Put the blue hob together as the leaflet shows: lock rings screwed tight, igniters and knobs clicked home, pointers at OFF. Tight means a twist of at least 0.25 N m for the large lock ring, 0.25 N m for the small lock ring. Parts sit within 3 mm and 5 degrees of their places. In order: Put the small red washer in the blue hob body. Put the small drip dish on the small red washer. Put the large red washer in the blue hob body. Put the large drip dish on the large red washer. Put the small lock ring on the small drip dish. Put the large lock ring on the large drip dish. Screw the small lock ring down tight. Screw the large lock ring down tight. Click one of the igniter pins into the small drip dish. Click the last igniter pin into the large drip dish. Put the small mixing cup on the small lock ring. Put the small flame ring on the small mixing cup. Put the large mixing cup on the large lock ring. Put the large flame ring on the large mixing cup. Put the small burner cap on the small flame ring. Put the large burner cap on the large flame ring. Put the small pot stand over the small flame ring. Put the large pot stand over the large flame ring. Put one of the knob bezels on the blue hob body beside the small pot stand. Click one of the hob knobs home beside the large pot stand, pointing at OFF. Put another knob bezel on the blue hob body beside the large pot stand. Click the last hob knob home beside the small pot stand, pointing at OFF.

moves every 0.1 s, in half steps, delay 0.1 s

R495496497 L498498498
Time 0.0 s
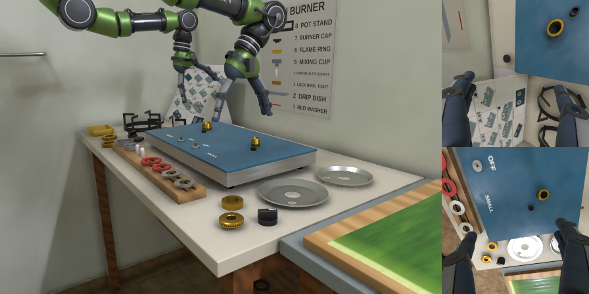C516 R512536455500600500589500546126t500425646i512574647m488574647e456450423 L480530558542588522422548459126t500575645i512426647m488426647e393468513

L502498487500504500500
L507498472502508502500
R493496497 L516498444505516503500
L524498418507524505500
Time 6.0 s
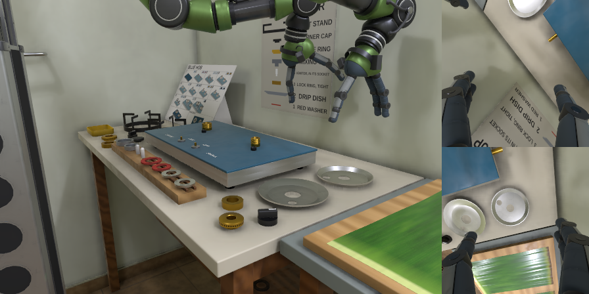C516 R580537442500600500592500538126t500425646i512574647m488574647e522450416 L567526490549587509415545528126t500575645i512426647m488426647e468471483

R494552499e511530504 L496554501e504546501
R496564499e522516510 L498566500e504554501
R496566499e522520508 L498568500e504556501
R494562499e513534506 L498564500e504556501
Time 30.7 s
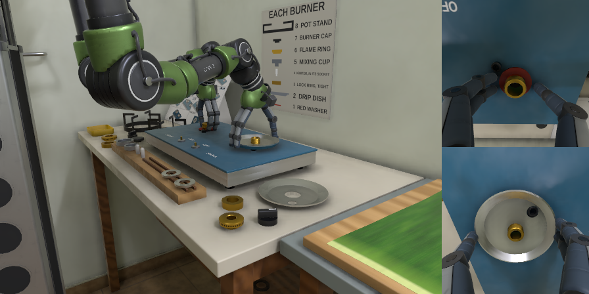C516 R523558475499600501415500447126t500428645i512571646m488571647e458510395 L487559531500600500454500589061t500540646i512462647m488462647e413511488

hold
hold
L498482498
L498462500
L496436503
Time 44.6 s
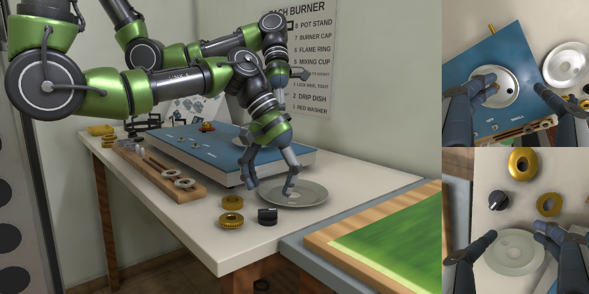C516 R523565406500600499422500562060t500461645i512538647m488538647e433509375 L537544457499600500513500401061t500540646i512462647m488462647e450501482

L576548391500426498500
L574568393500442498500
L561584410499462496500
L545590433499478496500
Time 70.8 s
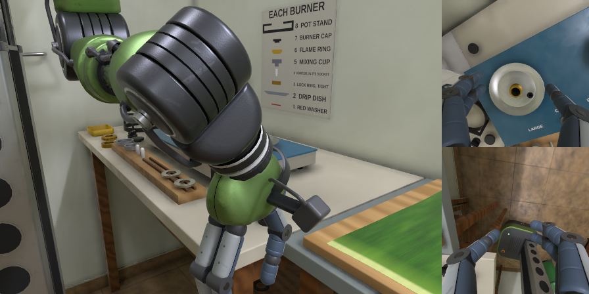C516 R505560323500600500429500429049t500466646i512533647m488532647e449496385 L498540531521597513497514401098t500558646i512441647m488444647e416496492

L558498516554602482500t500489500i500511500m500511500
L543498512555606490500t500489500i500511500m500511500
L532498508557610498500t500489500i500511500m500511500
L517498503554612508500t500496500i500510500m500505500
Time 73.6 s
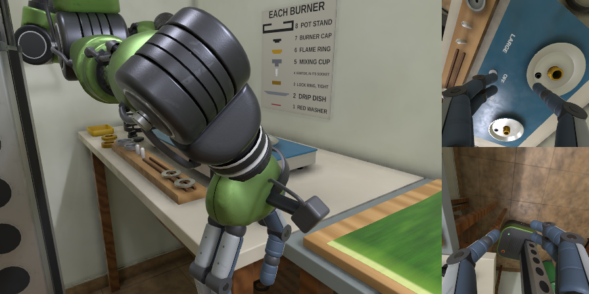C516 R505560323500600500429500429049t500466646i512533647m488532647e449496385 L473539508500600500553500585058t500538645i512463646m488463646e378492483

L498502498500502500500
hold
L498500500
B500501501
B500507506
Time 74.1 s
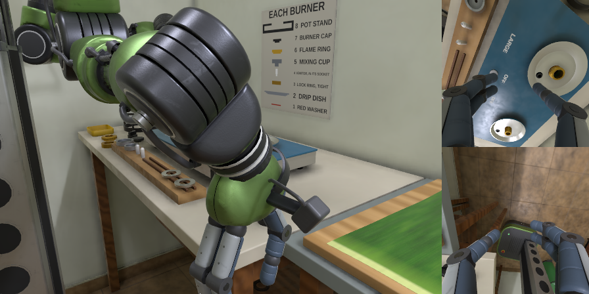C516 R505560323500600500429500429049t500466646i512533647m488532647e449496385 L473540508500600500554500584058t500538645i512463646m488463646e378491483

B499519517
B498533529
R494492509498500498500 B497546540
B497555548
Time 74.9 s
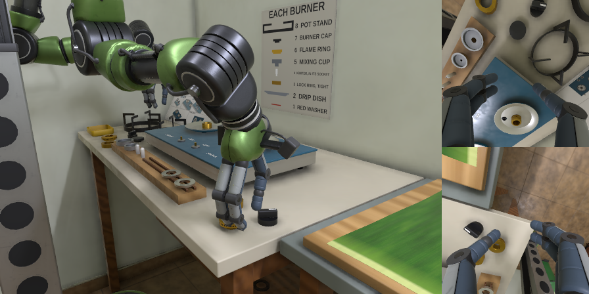C516 R508560373500600500445500417049t500466646i512533647m488532647e441496422 L440540548500600500537500593058t500538645i512463646m488463646e352491503

B496549545
B497539536
B498527525
B500514513
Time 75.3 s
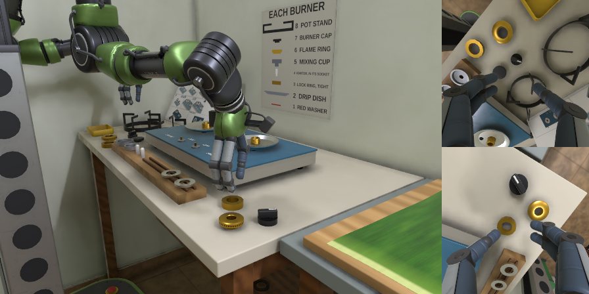C516 R504560406500600499456500410049t500466646i512533647m488532647e431496445 L413540570501600500524500597058t500538645i512463646m488463646e332491514

hold
hold
hold
hold
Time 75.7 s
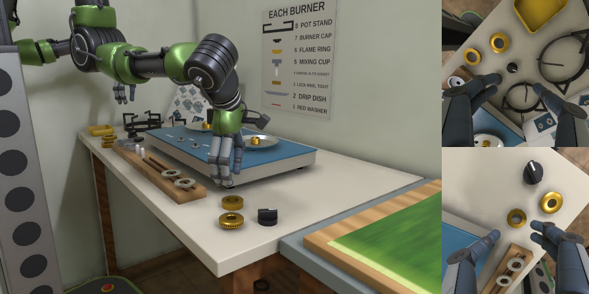C516 R503560410500600500458500409049t500466646i512533647m488532647e430496449 L409540572500600500522500598058t500538645i512463646m488463646e329491515

hold
hold
R496498503
hold
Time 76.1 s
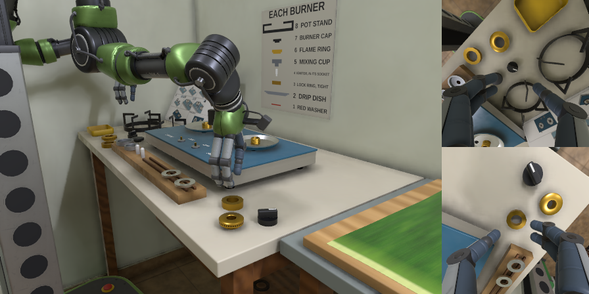C516 R503560410500600500458500409049t500466646i512533647m488532647e430496449 L409540572500600500522500598058t500538645i512463646m488463646e329491515

hold
hold
hold
hold
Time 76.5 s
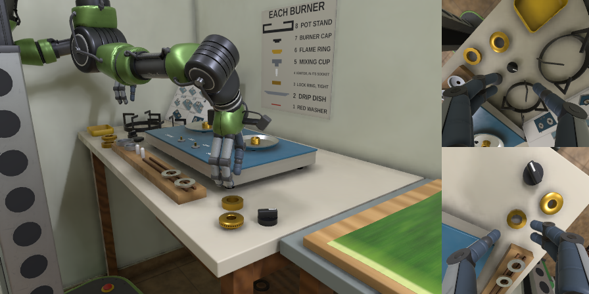C516 R503560410500600500458500409049t500466646i512533647m488532647e430496449 L409540572500600500522500598058t500538645i512463646m488463646e329491515

R500516498 L492494487
R501534496 L486490468500498500500
R503552493 L476494435500492500500
R503560493 L467506406500486500500
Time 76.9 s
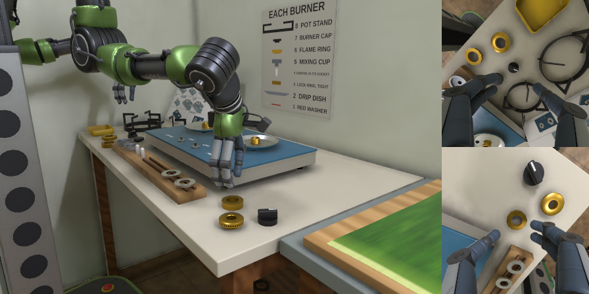C516 R504562410500600500458500409049t500466646i512533647m488532647e430496449 L408539571500600500521500598058t500538645i512463646m488463646e327491515

R501556496 L458528380498480500500
R500548498t500504500i500496500m500496500 L452552371498476500500
R498532500t500505500i500495500m500495500 L453582378500478500500
R498520500t500505500i500495500m500495500 L459608398500482500500
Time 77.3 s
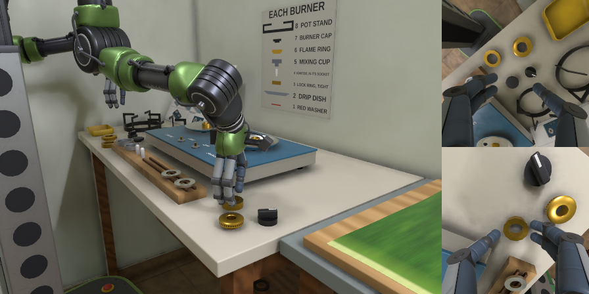C516 R504571409500600500458500409048t500467646i512532647m488532647e432496447 L403542554500600500513500599058t500538645i512463646m488463646e316487522

Rt500505500i500495500m500495500 L468620427500488500500
Rt500500499i500495500m500499500 L479618453
Rt500503499i500498499m500498499 L489596474
R500498500t500508498i500495499m500494499 L494570487
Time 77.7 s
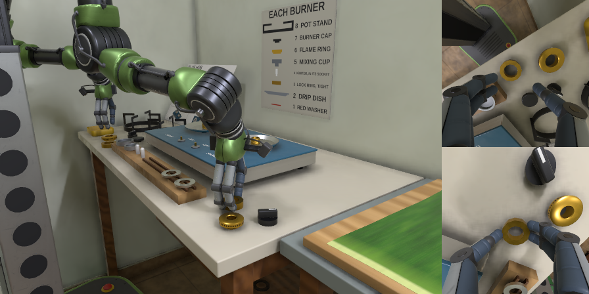C516 R504573409500600500458500409041t500470646i512527647m488528647e432496447 L398559541500600501505499600058t500538645i512463646m488463646e313486536

R500480500t500514497i500492498m500490498 L497540494
R500456502i500491498m500489498
R501424508t500513496i500490497m500489497
R504400520500498500500m500488497
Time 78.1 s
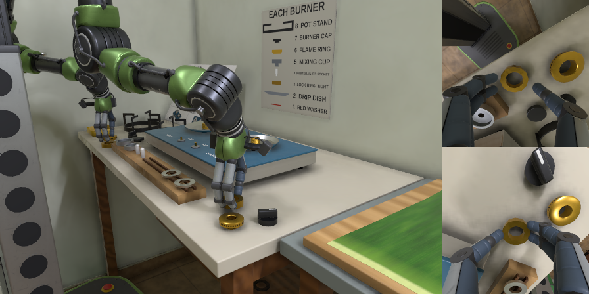C516 R504571409500600500458500409038t500472645i512527646m488528647e432496447 L397568539500600500504500600058t500538645i512463646m488463646e315487537

R511392547500494500500
R520398578500488500500
R530414608500476500500
R536434630500466500500
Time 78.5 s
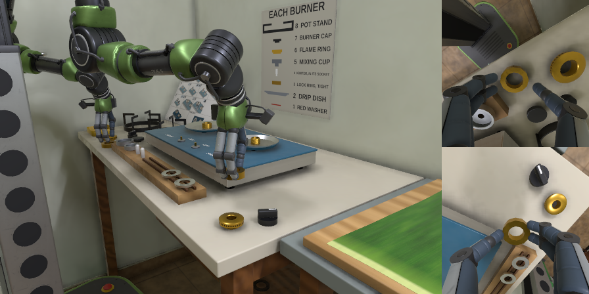C516 R506556415500600500461500408038t500472645i512527646m488528647e429496449 L397568539500600500504500600058t500538645i512463646m488463646e315487536

R536454642502454500500
R539468647502446500500
R539480647502442500500
R540488649502442500500
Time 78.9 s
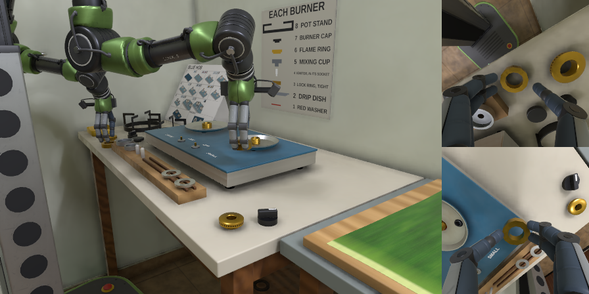C516 R512548436500600499481499402038t500472645i512527646m488528647e428496449 L397568539500600500504500600058t500538645i512463646m488463646e315487536

R540494649502444500500
R542498649502450500500
R537508636502462500500
R531518616502474500500
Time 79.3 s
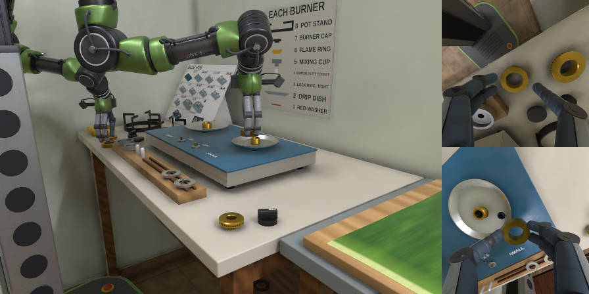C516 R518546458500600499511499401038t500472645i512527646m488528647e434496448 L397568539500600500504500600058t500538645i512463646m488463646e315487536

R521526582
R511528549 L498500498
R504520524
hold
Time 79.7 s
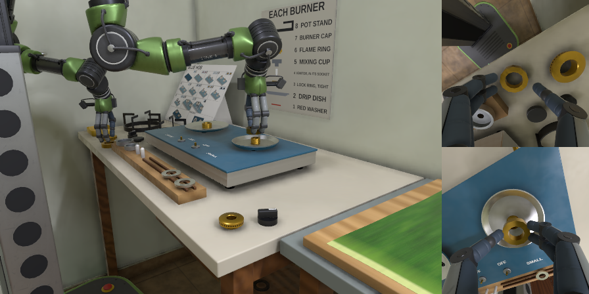C516 R522550474500600499522499402038t500472645i512527646m488528647e440496449 L397568539500600500504500600058t500538645i512463646m488463646e315487536

R498504502
hold
hold
hold
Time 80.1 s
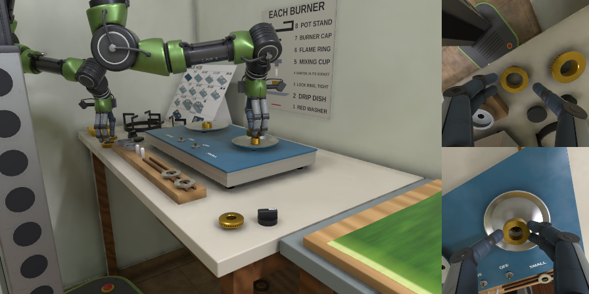C516 R522551475500600500522500402038t500472645i512527646m488528647e440496449 L397568539500600500504500600058t500538645i512463646m488463646e315487537

hold
R500498498
R502500498
R504502497
R502506498
R500510498
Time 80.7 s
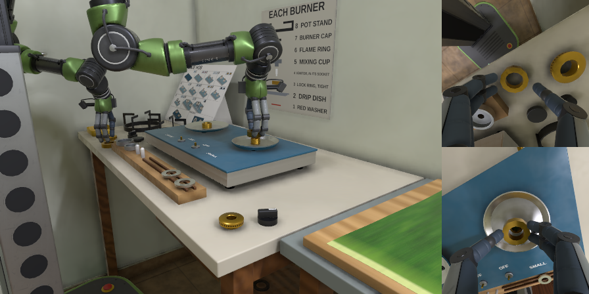C516 R523552475500600500522500402038t500472645i512527646m488528647e441496449 L397568539500600500504500600058t500538645i512463646m488463646e315487537

R500512498
R498514498
R498514500
R498514500
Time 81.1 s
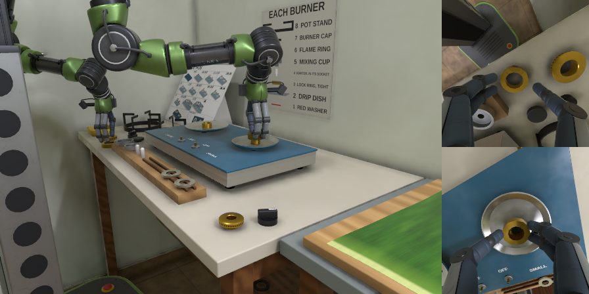C516 R523554475500600500522500402038t500472645i512527646m488528647e441496449 L397568539500600500504500600058t500538645i512463646m488463646e315487537

R498514500
R500512498
hold
hold
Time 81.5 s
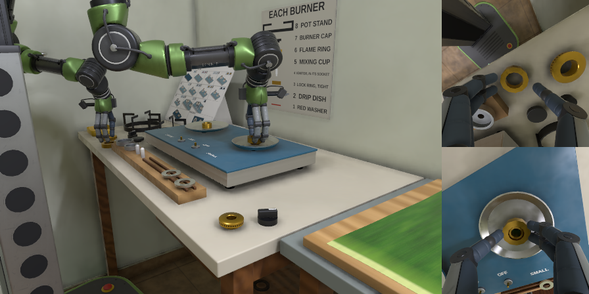C516 R523556475500600500522500402038t500472645i512527646m488528647e441496449 L397568539500600500504500600058t500538645i512463646m488463646e315487537

R498498500
hold
hold
hold
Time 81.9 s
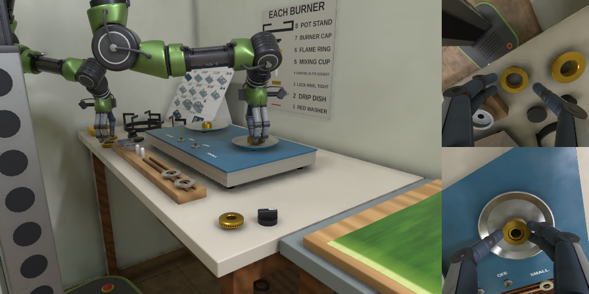C516 R523556475500600500522500402038t500472645i512527646m488527646e441496449 L397568539500600500504500600058t500538645i512463646m488463646e315487537

hold
hold
L500512498
L500524498
L500530498
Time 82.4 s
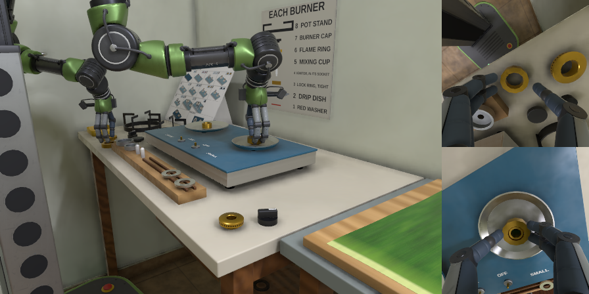C516 R523556475500600500522500402038t500472645i512527646m488527646e441496449 L397569539500600500504500600058t500538645i512463646m488463646e315487537

L500528498t500496500i500504500m500504500
L498520500t500495500i500505500m500505500
Lt500495500
L498506500t500495500i500505500m500505500
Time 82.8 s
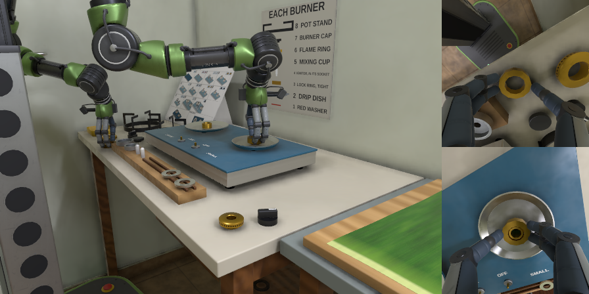C516 R523556475500600500522500402038t500472645i512527646m488527646e441496449 L397573539500600500504500600051t500535645i512466646m488466646e317488536

Lt500501500i500505500m500500501
Lt500497500i500502500m500502500
L498498500t500492498i500505499m500506499
L500480500t500486497i500508499m500510498
Rt500512498i500490498m500488497 L504458499i500509498m500510498
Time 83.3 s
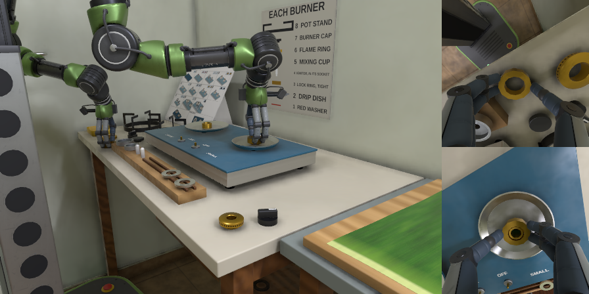C516 R523556475500600500522500402038t500472645i512527646m488527646e441496449 L397573539500600500504500600048t500533645i512468646m488467647e317488536

L520428496t500487497i500511498m500511498
L540406495m500512498
L574398493500498500500
L606402491500494500500
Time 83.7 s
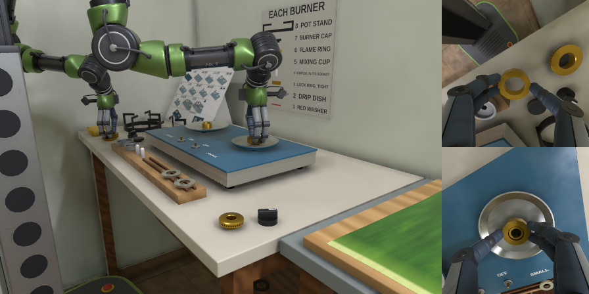C516 R523556475500600500522500402038t500472645i512527646m488528646e441496449 L401563538500600500504500600047t500532645i512468646m488468647e317488536

L632416488500490500500
L650432487500488500500
L658450487500484500500
L664464486500482500500
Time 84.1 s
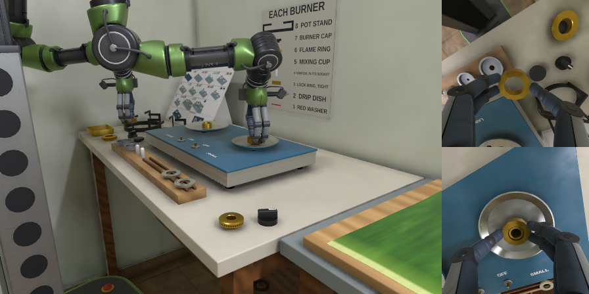C516 R523556475500600500522500402038t500472645i512527646m488528646e441496449 L421551537500600500499500600047t500532645i512468646m488468647e333493533

L666474486500480500500
L668482485500480500500
L668488485500480498500
L666492486500482498500
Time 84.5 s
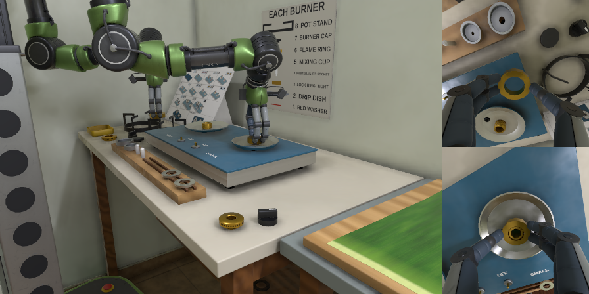C516 R523556475500600500522500402038t500472645i512527646m488527646e441496449 L447547535499600500489500599047t500532645i512468646m488468647e360496528

L664494486500484498500
L660496487500486498500
L642504488
L616514491500494498500
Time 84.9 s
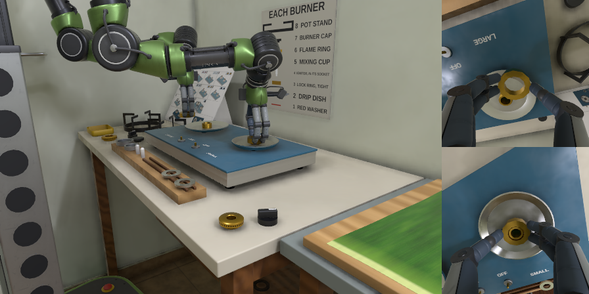C516 R523556475500600500522500402038t500472645i512527646m488527646e441496449 L473547532500600500480500598047t500532645i512468646m488468647e387491525

L578522494
L544524496
L520518498
hold
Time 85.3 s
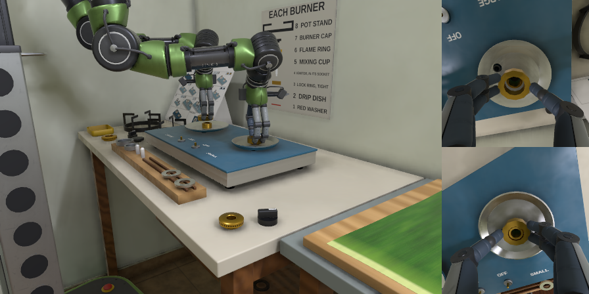C516 R523556475500600500522500402038t500472645i512527646m488527646e440496449 L486550531500600500478500598047t500532645i512468646m488468647e404483524

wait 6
L496498501
hold
hold
L496498503
hold
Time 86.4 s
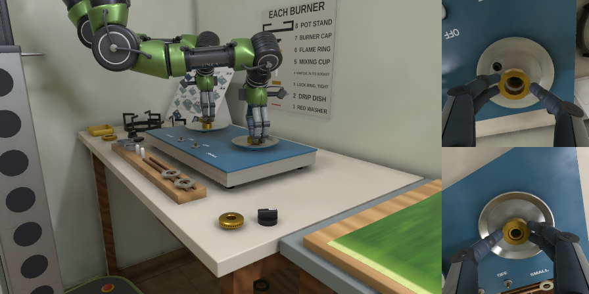C516 R523556475500600500522500402038t500472645i512527646m488527646e440496449 L486552531500600500479500598047t500532645i512468646m488468647e405482524

L497500505
L496504503
L496510503
L496512501
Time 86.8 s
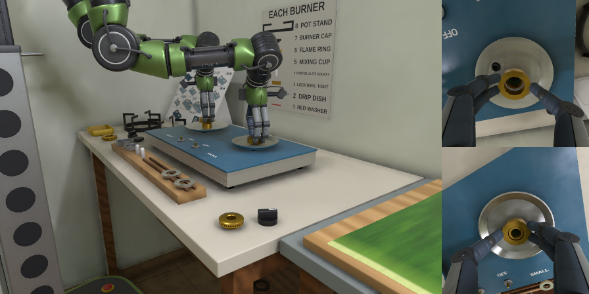C516 R523556475500600500522500402038t500472645i512527646m488527646e440496449 L486552532500600500479500598047t500532645i512468646m488468647e405482524

L498514500
L498514500
L498514500
L496516501
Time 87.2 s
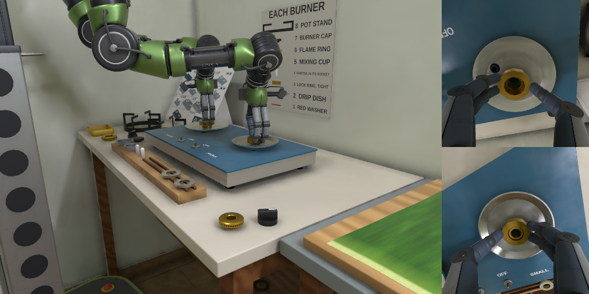C516 R523556475500600500522500402038t500472645i512527646m488527646e440496449 L486555532500600500479500598047t500532645i512468646m488468647e405482524

L496512501
L496508501
hold
hold
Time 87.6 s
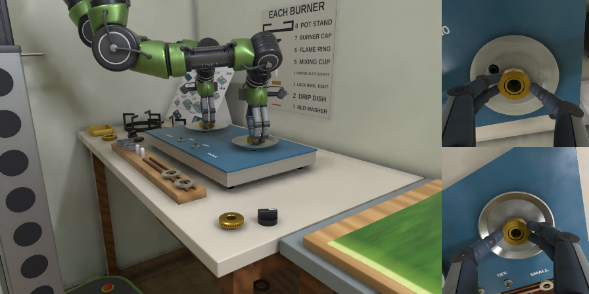C516 R523556475500600500522500402038t500472645i512527646m488527646e440496449 L486556532501600499479501598047t500532645i512468646m488467647e406481524

R498498500 L498498500
hold
hold
L496498501
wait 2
R498498500500538500500 L496498501502544502500
R498498500500576500500 L498498500502590502500
R498498500500608500500 L498498500502628500500
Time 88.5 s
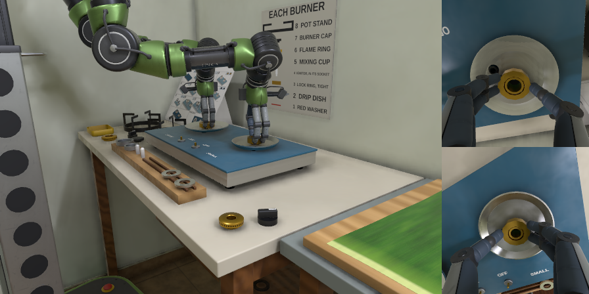C516 R523556475500600500519500402038t500472645i512527646m488527646e440496449 L486556532500600499482501598047t500532645i512468646m488467647e405482524

R498498500500620500500 L496498501502644500500
R500498500500624498500 L496498501502650498500
R500498498500626498500 L498498500504650497500
R498498498502624498500 L496498501501648496500
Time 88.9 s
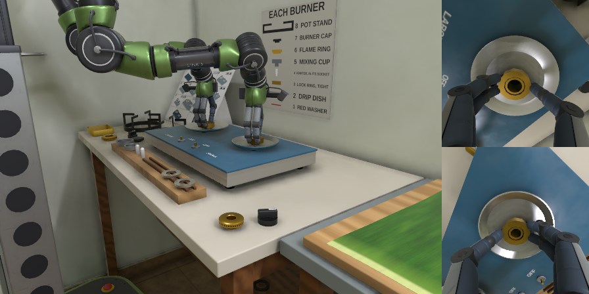C516 R523556474499600499460499408038t500472645i512527646m488527646e431496448 L487556532499600499550501587047t500532645i512469646m488468647e393488525

R498498498501618496500t500511497i500492498m500490497 L496500501501642496500t500489498i500508498m500509497
R500498500501588496500t500505499i500497499m500496499 L498498502501606496500t500495499i500503499m500504499
R500498500500548498500t500499500i500501500m500501500 L498498502501560496500t500499500i500499500m500499500
R498498500500488498500t500498500i500502500m500502500 L498498502501494496500t500501500i500497500m500497500
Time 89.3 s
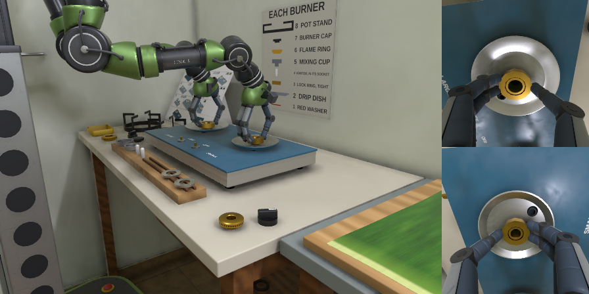C516 R523556474500600500414500449039t500471645i512527646m488528646e423496447 L487556531499600500595501530047t500533645i512469646m488469646e384492528

R498498500500434500500t500497500i500503500m500503500 L498500500500438498500t500502500i500496500m500496500
R498498502500392500500t500496500i500504500m500504500 L498500500500394498500t500503500i500496500m500496500
R498498502502368500500m500503500 L498498500500368500500
R498496502502354500500t500498500 L500496502502354498500t500502500
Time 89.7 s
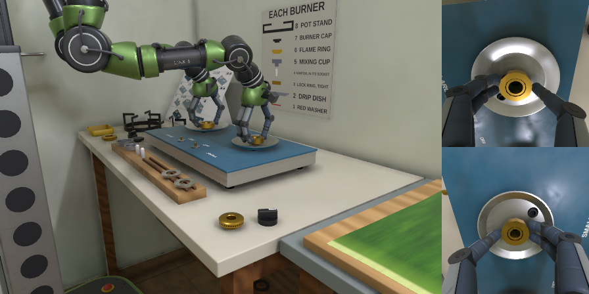C516 R523556474499600499425499433046t500468646i512530646m488531647e425496447 L486557532499600500589501545054t500536645i512466646m488465646e385492528

R498496502504348499500t500499500 L500496500502348498500
R498496502504344499500 L500496502504346497500i500499500
R498496502504344499500i500501500 L500496502504346499500
R498496502504370501500t500505500i500495500m500495500 L498494502504370501500t500495500i500505500m500505500
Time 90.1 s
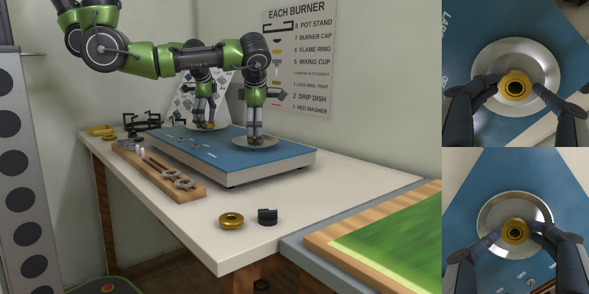C516 R523556474500600499494499400049t500466646i512532646m488533647e436496449 L486557531500600499531501595057t500538645i512464646m488464646e396487525

R498496502502416502500i500495500 L498494502502416502500
Rt500505500m500495500 Lt500495500m500505500
Rt500501500i500496500m500495500 Lt500495500i500499500m500501500
R496496501500522500500i500496500m500501500 L496498501500522500500t500498500i500502500m500503500
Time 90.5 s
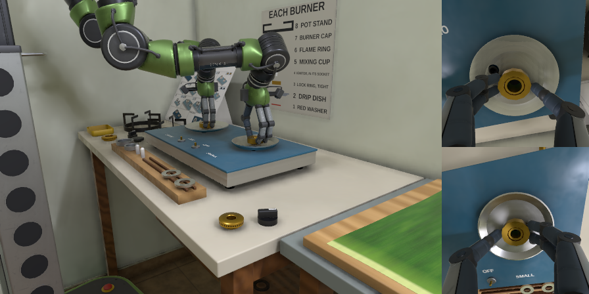C516 R523556475500600500548500412042t500470646i512528646m488529647e445495450 L486557532499600500477499597050t500534645i512467646m488467647e407481523

R496498501500570500500i500501500m500499500 L496498501500568500500t500494499i500507499m500507499
R498498500500612500500t500506499i500497500m500495499 L498500500500612500500t500489497i500512498m500512498
R498498500500638500500t500511497i500493498m500491498 L496498501500638498500t500488497
R496498501500650498500t500515496i500490497m500489497 L496498501502650498500t500487497i500512498m500512498
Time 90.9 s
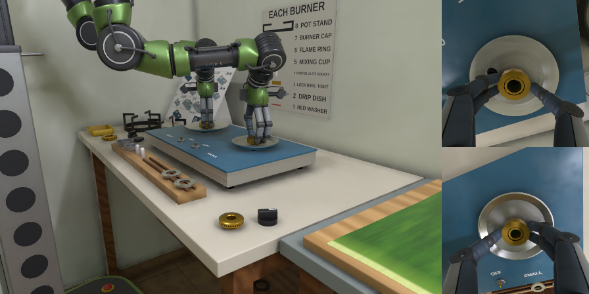C516 R523556474500600500525500403041t500470646i512528647m488528647e441496449 L487557532499600500502500600047t500532645i512468646m488467647e402484524

R498498500500654498500i500490497 L496498501502652498500i500511498
R498496500502652498500 L496498501502650498500
R498496500501646496500 L496498501502646498500
R498496500501630496500 L496498501501628496500
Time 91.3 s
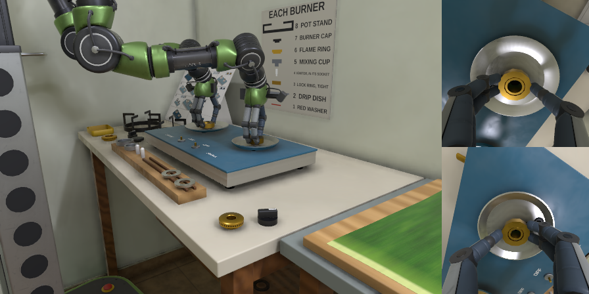C516 R523557474499600499448498415038t500471645i512526646m488527646e429496448 L487557532499600500573501568047t500533645i512469646m488469647e389490526

R498496502501590494500 L498496502501588494500
L498496502499548496500
hold
Rt500513497
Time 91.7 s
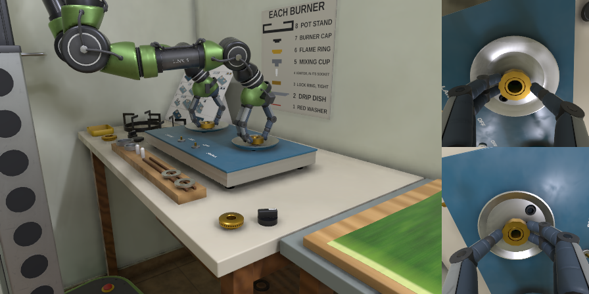C516 R523556474500600500410500455038t500471645i512527646m488527646e423496446 L487557531500600501598499520047t500533645i512469646m488469647e383492529

Rt500509498i500493499m500493499
Rt500510497i500492498m500492498
Rt500511497i500490498m500490498
R498496500t500508498i500493498m500493498 Lt500491499i500506499m500507499
R498496500500498500500t500502500i500498500m500498500 L496498501500498498500t500498500i500501500m500502500
R498496500500484500500t500499500i500501500m500501500 L496498503500484500500t500501500i500499500m500499500
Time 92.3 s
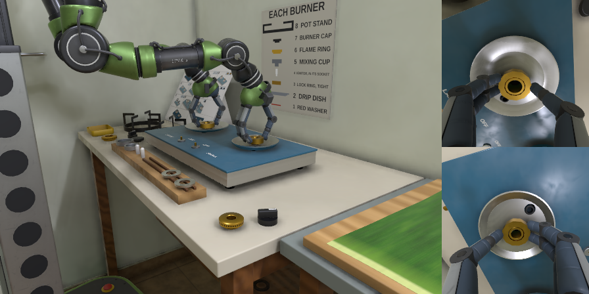C516 R523556474500600500409500458039t500472645i512527646m488528647e423496446 L487557531500600501599499517047t500533645i512469646m488469647e383492529

R496496501500448500500t500497500i500502500m500502500 L496498501500448500500t500502500i500498500m500498500
R496498501500412500500t500496500i500503500m500503500 L496500501498410500500t500503500i500497500m500497500
R496498501502380500500i500503500m500503500 L498500498500378500500t500503500i500496500m500497500
R498498502502362500500 L500498498502360500500t500503500i500497500
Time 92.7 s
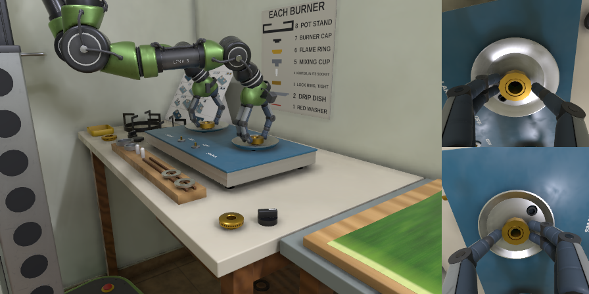C516 R523556474500600499420499441044t500468645i512530647m488530647e424496447 L486557532500600500593500536052t500536645i512467647m488466647e384492528

R500498502504350499500 L500496500502352500500
R500496502504346499500i500501500m500501500 L502496502504346497500t500501500m500498500
R500496502504344499500 L500496502504346497500i500499500
R498496502504350499500t500503500i500496500m500496500 L498496502504350499500t500497500i500503500m500504499
